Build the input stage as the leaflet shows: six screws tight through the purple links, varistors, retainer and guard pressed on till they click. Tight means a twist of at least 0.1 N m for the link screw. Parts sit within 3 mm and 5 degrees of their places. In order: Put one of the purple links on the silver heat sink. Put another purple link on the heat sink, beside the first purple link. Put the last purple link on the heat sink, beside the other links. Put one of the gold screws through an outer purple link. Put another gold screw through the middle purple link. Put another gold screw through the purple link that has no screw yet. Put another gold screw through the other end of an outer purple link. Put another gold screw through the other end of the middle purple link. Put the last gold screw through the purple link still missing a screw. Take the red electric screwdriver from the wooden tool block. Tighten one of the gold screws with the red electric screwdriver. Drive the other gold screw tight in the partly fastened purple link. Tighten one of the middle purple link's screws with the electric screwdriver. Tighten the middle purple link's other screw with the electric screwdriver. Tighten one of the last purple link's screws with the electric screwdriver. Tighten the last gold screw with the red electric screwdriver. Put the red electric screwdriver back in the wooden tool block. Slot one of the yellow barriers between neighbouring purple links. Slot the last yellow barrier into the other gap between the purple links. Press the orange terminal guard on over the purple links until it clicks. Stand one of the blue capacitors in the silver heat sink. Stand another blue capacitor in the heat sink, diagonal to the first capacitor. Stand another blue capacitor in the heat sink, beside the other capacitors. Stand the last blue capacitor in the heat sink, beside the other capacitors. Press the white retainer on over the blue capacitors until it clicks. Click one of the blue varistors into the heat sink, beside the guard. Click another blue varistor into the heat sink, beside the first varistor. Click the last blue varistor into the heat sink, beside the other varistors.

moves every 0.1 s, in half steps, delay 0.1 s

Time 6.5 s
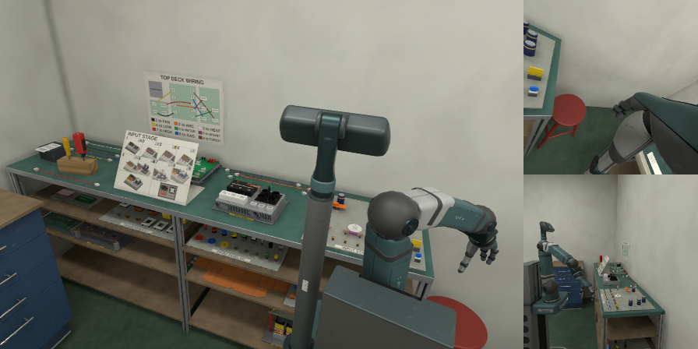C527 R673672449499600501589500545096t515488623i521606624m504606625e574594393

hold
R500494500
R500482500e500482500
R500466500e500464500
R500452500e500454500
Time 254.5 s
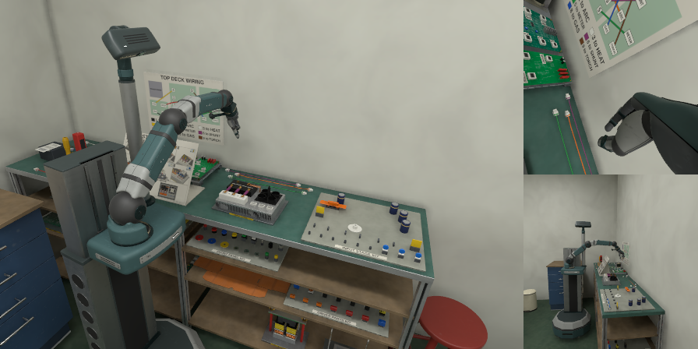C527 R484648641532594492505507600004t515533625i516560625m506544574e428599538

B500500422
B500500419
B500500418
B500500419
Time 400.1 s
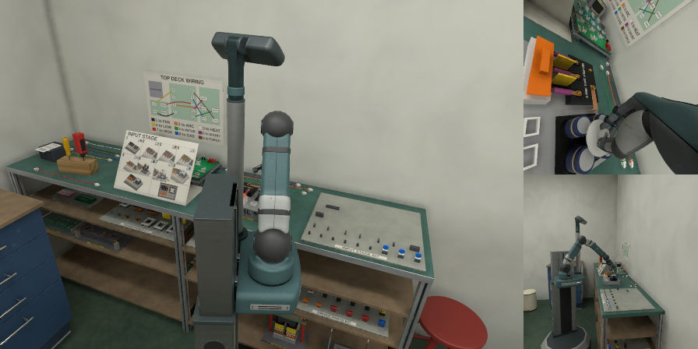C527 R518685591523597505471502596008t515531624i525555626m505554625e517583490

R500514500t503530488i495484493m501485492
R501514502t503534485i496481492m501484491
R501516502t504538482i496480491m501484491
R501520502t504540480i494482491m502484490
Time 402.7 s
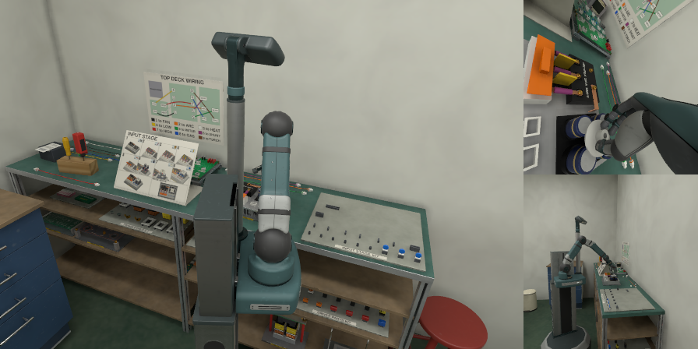C527 R518686591523597505471502596027t516522624i526565625m505565625e517583490

Rt500502500i498504500
Ri499500501
Rt500503500
hold
Ri499500500
hold
R500490500
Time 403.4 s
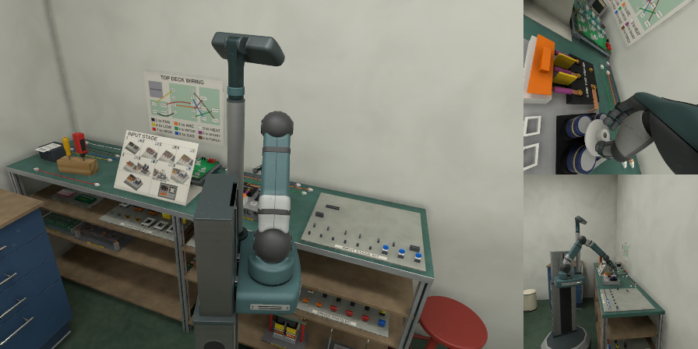C527 R518686591523597505471502596029t515524624i524569626m506569625e517583490

R500470500
R500454500
R499452498
R500466500
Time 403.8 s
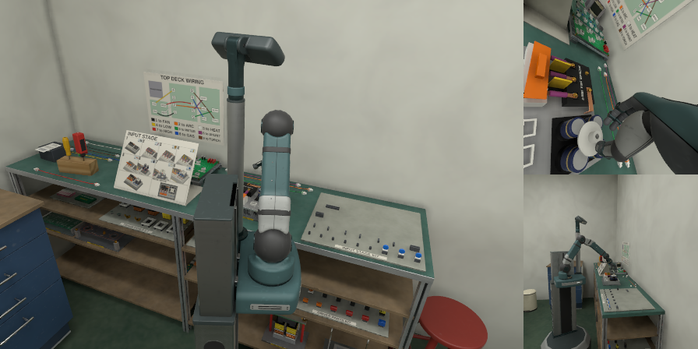C527 R518679591523597505471502596029t515524624i523569625m506569625e517581486

hold
R500496500
hold
hold
Rt500499500i500502500m500499500
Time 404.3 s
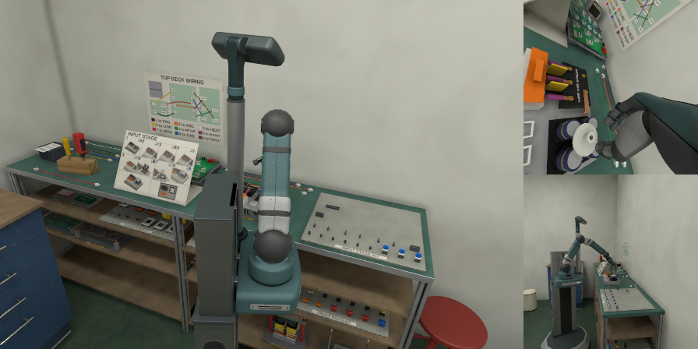C527 R518677591523597505471502596029t515524624i523569625m506569625e517580485

Rt499492502i499511502m499491494
Rt499479502i496524502m499478478
Rt500470500i494529499m500477462
Rt501472497i495525496m500486462
Ri495514496m501497475
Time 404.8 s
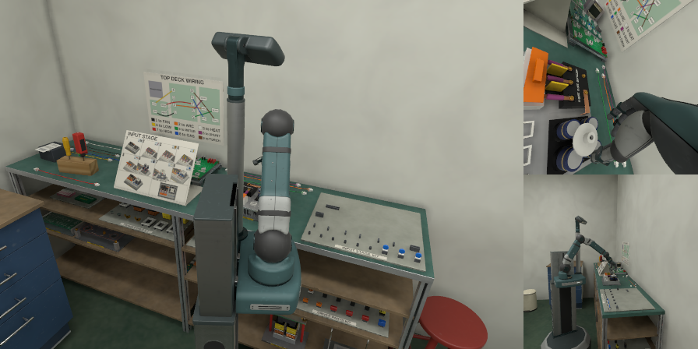C527 R518677591523597505471502596055t515500626i519596627m505545595e517580485

Rm501499489
Rm501499494
Rm500499496
Rm500500497
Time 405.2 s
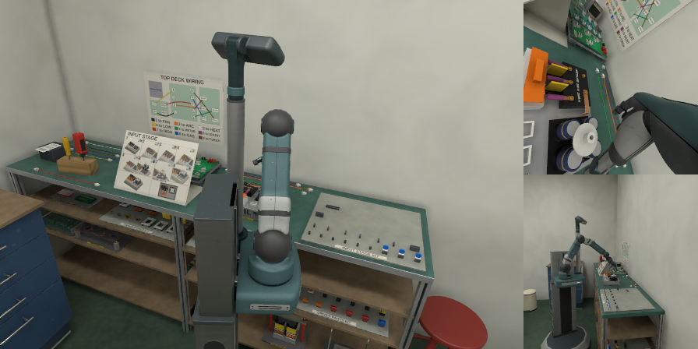C527 R518677591523597505471502596071t515488623i515606624m506544576e517580485

R504498495500502500500t500511501i500488502
R522492479501506502500t500516502i500483502
R539486461503510501500t500515501i500485501
R543484452504510502500t500512500i500489500
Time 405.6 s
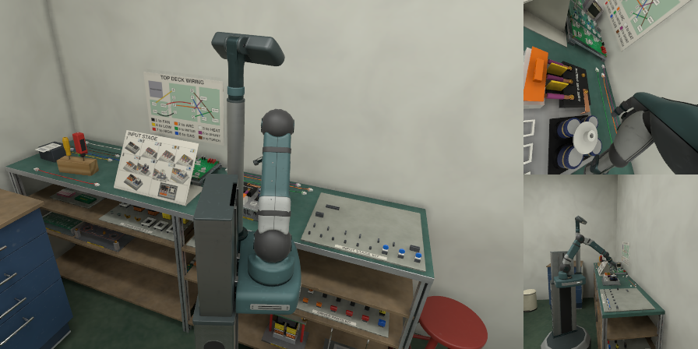C527 R520676589522597505473501596053t516500625i515592626m506544575e518578482

R537488458503510501500t500510500i500489500
R523494476t500513500i500488500
R511498491t500511500i500489500
Rt500510500i500488500
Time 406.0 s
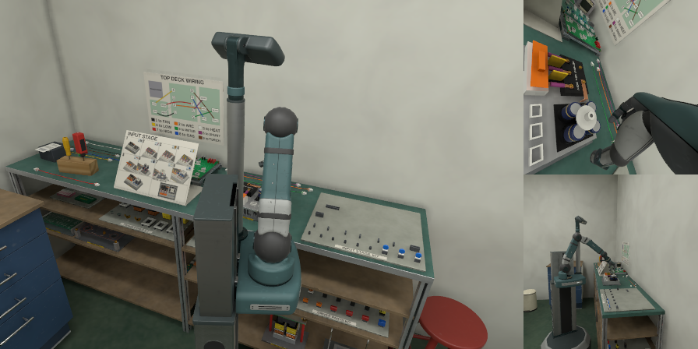C527 R526674582522597505478499598032t516514625i515578626m506544574e519576476

Rt500509500i500487500
Rt499509500i500489500
Rt500511500 B500500495
Rt500505499i501493499 B500500482
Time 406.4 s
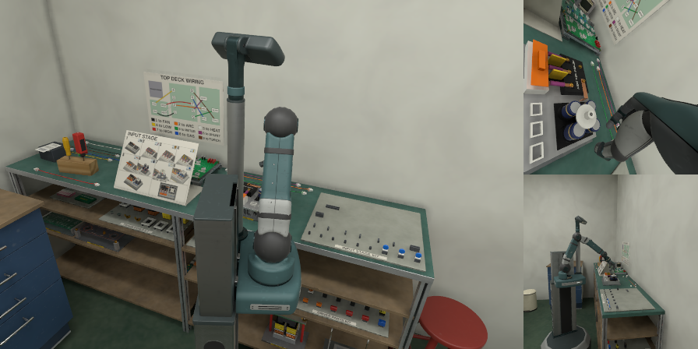C527 R527674582522597505478500598014t515525625i515564626m506544574e519576476

R502498499t502517495i503482494m500500497 B500500464
Rt500505498i500495498m500500499 B500500448
R503500501500502500500t500512497i501491497m500500498 B500500436
R502500499t499494502i498511503m500500502 B500500430
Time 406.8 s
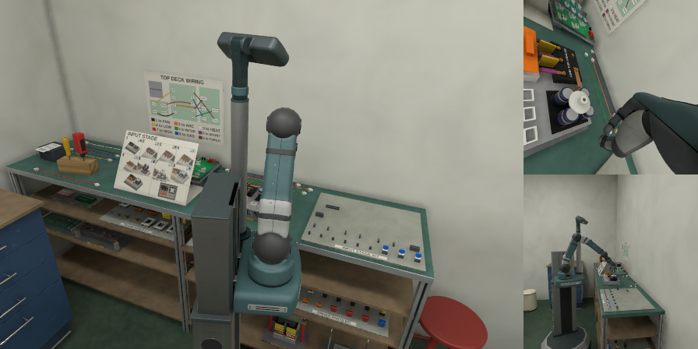C527 R542674578523597503489500599000t516537622i517553622m506544573e524576474

R502500499 B500500430
B500500437
R500500500500500500500 B500500449
R499500501 B500500465
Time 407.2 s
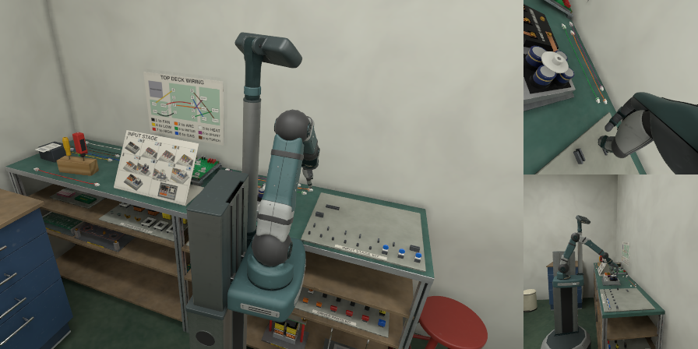C527 R566674568522597498509500600005t515532624i515561625m506544575e529576469

B501500483
R497500500 B506500496
B518500500
B533500500
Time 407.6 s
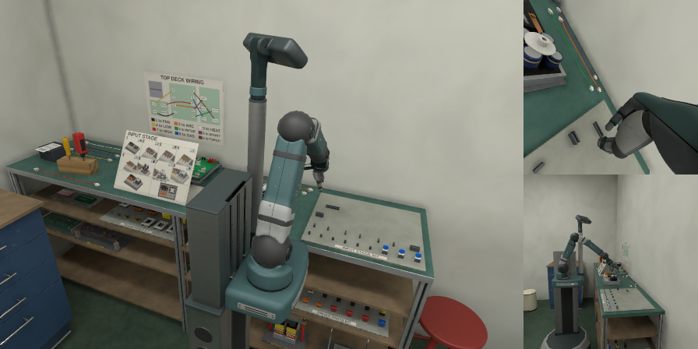C527 R573674565522597497513500599006t515531624i515562625m506544575e532576468

B546500498
B556500498
B562500497
B565500497
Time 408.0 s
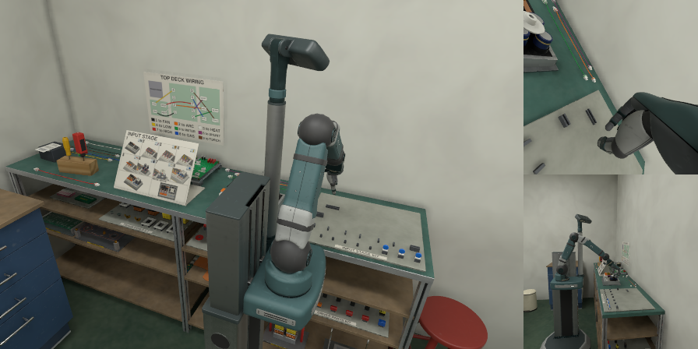C527 R592674558522597497514500599006t515531624i515562625m506544575e552576461

B564500497
B559500497
B551500497
B539500498
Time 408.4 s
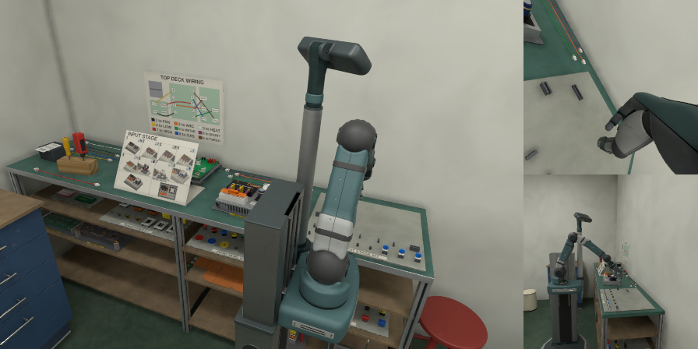C527 R617674549522597497514500599006t515531624i515562625m506544575e575576452

B525500499
hold
hold
hold
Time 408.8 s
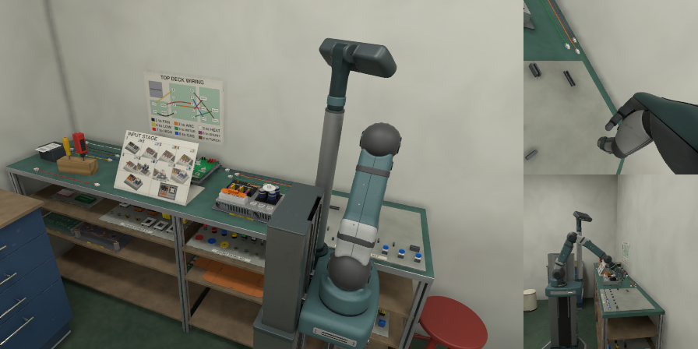C527 R625674546522598497515500599006t515531624i515562625m506544575e581576450

hold
hold
hold
hold
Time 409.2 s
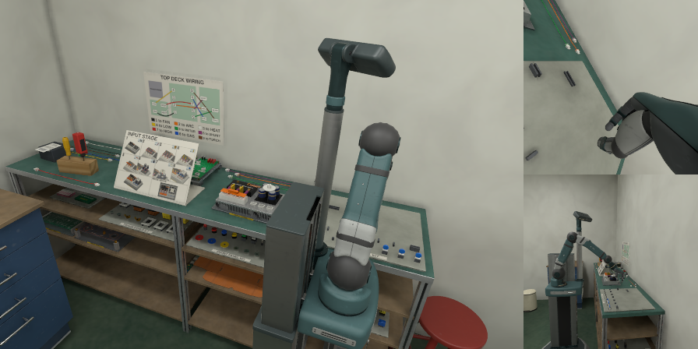C527 R625674546522597497515500599006t515531624i515562625m506544575e581576450

hold
hold
hold
R507518475502504501500
R512536448503508500500
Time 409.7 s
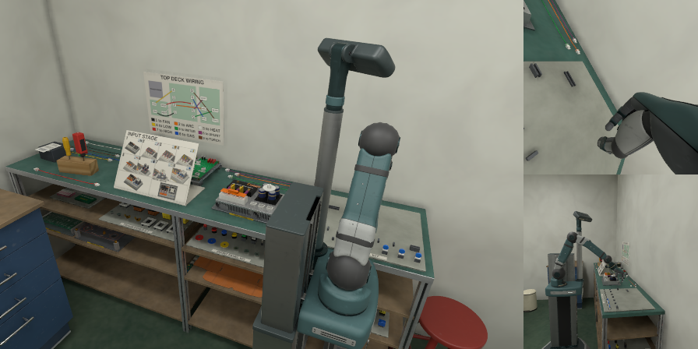C527 R625674546522597497515500599006t515531624i515562625m506544575e581576450

R513548430504512501500
R515552424504514501500
R518556421506516499500
R519558419506516499500
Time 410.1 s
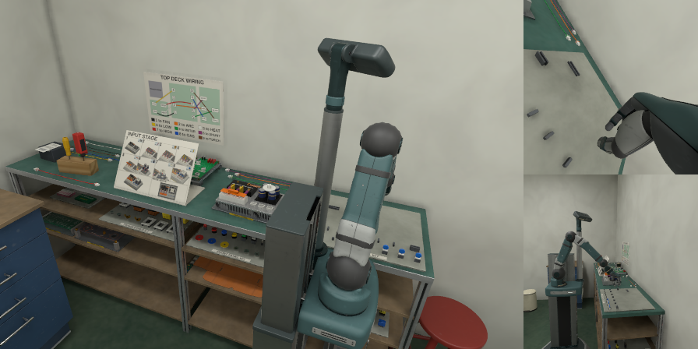C527 R628684532522598498523497597006t515531624i515562625m506544575e581574445

R519558419503516500500
R519554422503516500500
R516548432503514500500
R512538444503512500500
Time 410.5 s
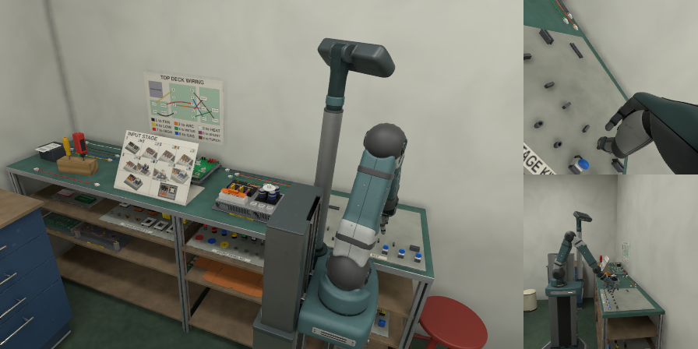C527 R631695516522598499534493594006t515531624i515562625m506544575e584575445

R508522466
hold
hold
R503500500500500500500
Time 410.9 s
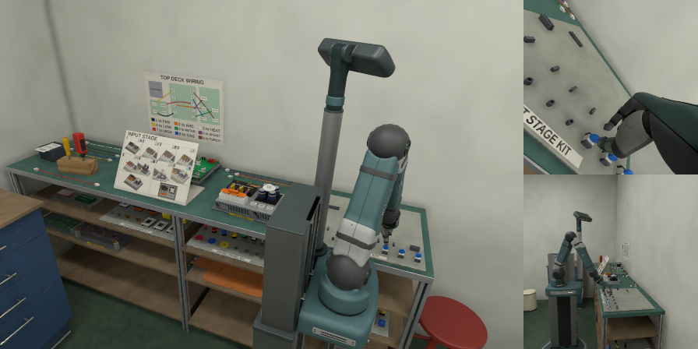C527 R632699511522598499538492592006t515531624i515562625m506544575e585575445

hold
hold
hold
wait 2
R500516497500498497500
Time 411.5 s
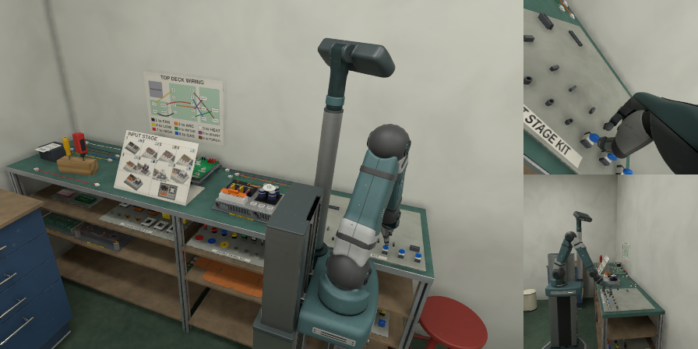C527 R632699511522598499538492592006t515531624i515562625m506544575e585575445

R500532497498496496500
R500538497
R500534500
R498522499
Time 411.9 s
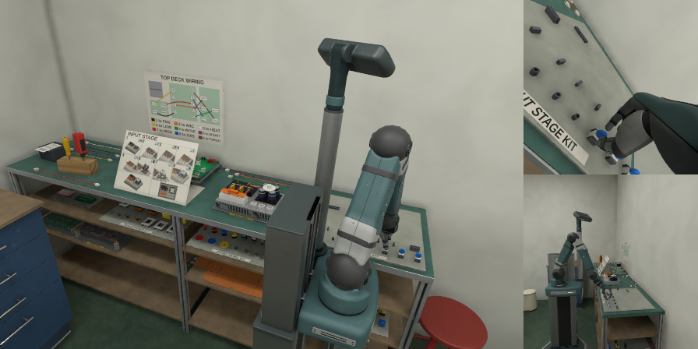C527 R632706510523597499536493593006t515531624i515562625m506544575e589578450

hold
hold
hold
Rt500504500i501496500
R500498500
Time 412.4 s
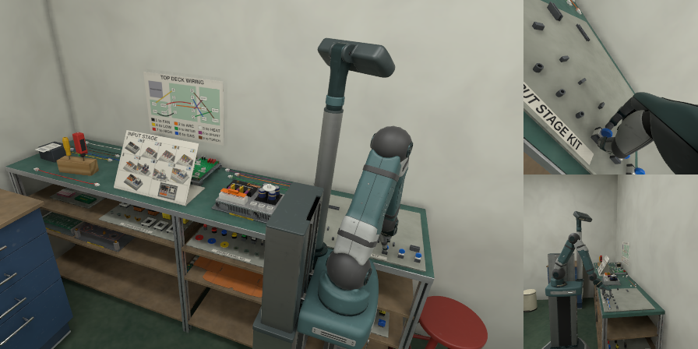C527 R632707510523597499536492593006t515531624i515562625m506544575e590578451

Ri500496500
Rt500503500i500496500
Rt500503500i500496500
Rt500503500i501496500
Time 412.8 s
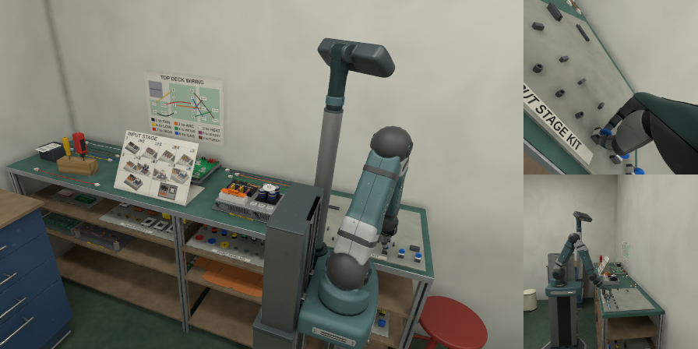C527 R632707510523597499536492593000t515536624i516557625m506544575e590578451

Rt499503500
Rt500501500
R500500500t500504499i500494498m500500498
Rt501507498i501492497m500500497
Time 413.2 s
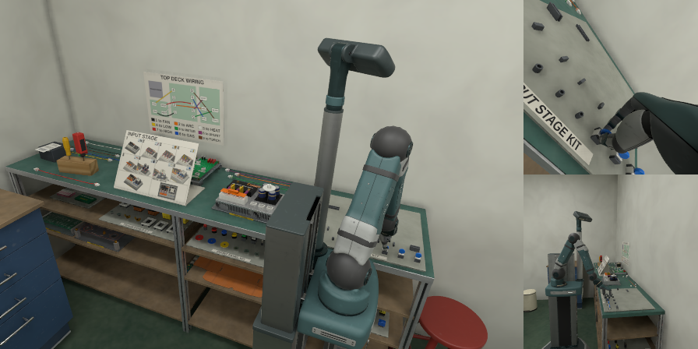C527 R632707510523597499536492593000t515537624i516555626m506544574e590578451

Rm500500497
Rt501508497i502492497m500500497
Ri501492498m500500497
Rm500500497
Ri501492497m500500497
